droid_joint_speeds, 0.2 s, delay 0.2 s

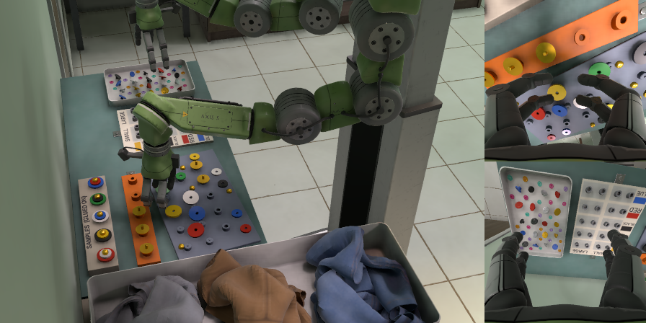R joints 35 -28 94 48 115 154 -10, 395 -419 164, 0 0 -100, 0 100 0, 126, tips 18 -74 147, 18 74 147, -18 74 147, -18 -74 147. L joints -20 -3 64 40 44 -122 121, 519 30 50, 1 -4 -100, -51 -86 3, 34, tips 18 25 130, 18 -25 130, -18 -25 130, -18 25 130. Torso joints 717. Base. Camera 803 1208 1174, -30 -70 -65, -92 38 0

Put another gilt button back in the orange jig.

[0.00, 0.01, -0.01, 0.00, 0.00, 0.00, 0.00, 0.00, 0.000, 0.000, 0.000, 0.000, 0.000, 0.000, 0.000, 0.000, 0.000, 0.000, 0.000, 0.000, -0.37, -0.70, 0.42, 0.29, 0.00, -0.09, 0.42, 0.73, 0.000, 0.000, 0.000, 0.000, 0.000, 0.000, 0.000, 0.000, 0.000, 0.000, 0.000, 0.000, 0.000, 0.000, 0.000, 0.00]
